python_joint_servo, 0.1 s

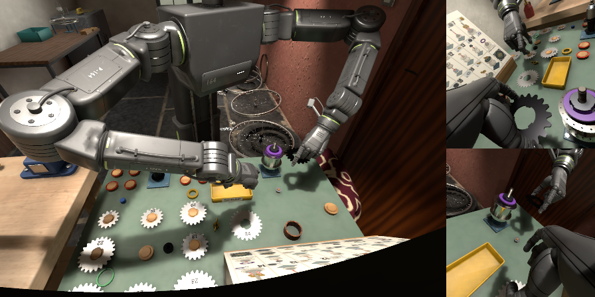R joints 78 62 -106 122 97 -38 -23, 359 -129 932, -20 6 -98, 26 97 0, 33, tips 13 8 92, 13 71 93, 5 37 62, -8 34 55, -18 33 50. L joints 96 48 -125 115 112 -27 -23, 394 89 942, -24 -8 -97, -31 95 0, 50, tips 13 3 104, 12 -82 105, 5 -38 53, -9 -35 47, -18 -35 43. Torso joints 789. Base. Camera 637 -395 1404, -60 44 -66, 59 80 0
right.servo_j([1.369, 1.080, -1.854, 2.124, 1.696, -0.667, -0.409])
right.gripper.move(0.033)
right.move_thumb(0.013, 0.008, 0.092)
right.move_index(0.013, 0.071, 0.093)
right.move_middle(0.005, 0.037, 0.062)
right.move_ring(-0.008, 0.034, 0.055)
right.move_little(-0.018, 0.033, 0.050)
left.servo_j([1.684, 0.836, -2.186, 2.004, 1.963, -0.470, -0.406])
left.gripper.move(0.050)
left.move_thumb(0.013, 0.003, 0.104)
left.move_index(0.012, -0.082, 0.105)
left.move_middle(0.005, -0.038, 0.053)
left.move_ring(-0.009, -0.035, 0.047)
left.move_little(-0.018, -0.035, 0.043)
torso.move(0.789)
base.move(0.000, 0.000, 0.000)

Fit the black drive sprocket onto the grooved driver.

right.servo_j([1.371, 1.080, -1.854, 2.126, 1.695, -0.668, -0.407])
right.move_thumb(0.012, 0.008, 0.092)
right.move_index(0.013, 0.070, 0.092)
right.move_middle(0.006, 0.037, 0.062)
right.move_little(-0.017, 0.033, 0.049)
left.servo_j([1.757, 0.911, -2.194, 2.246, 1.667, -0.477, -0.036])
left.gripper.move(0.035)
left.move_thumb(0.012, -0.010, 0.106)
left.move_index(0.013, -0.070, 0.107)
